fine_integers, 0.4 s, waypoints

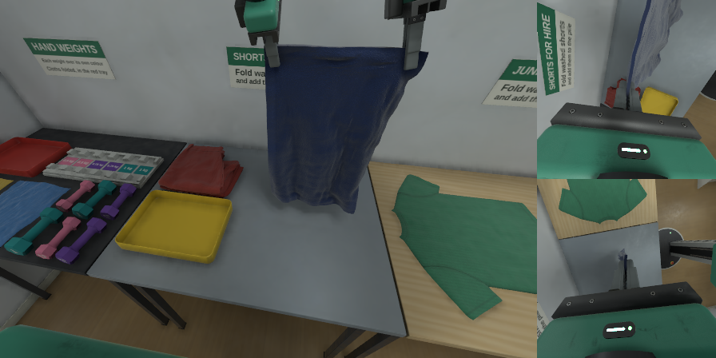R 627 -184 1329, -15 -25 -96, -99 3 15, 3. L 623 74 1326, 44 -12 -89, -90 -6 -43, 3. Base. Head 9 43. Camera 138 12 1453, 72 11 -69, 15 -99 0
62733,-18446,132860,20110,-20272,1011,316,62329,7362,132587,-20533,19839,-6047,292,0,0,0,1492,7527

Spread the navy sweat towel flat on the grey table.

64232,-18716,132791,20243,-20372,1256,0,63875,7538,132494,-20506,19806,-6041,0,5,10,0,1489,7535
